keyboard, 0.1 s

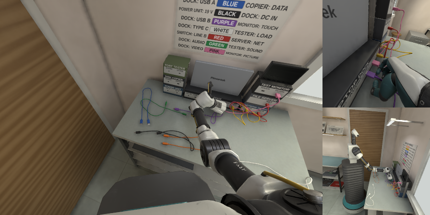R 374 668 533, 17 88 45, 96 -5 -28, 10, tips 15 29 106, 18 64 108, 7 45 63, -10 43 56, -22 42 51. Base. Head -6 51. Camera 1492, 0 78 62, 100 0 0

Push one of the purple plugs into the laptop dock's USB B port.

> x1 thumb 1 1 0 middle 0 -1 4 ring 0 1 3 little 0 -1 1
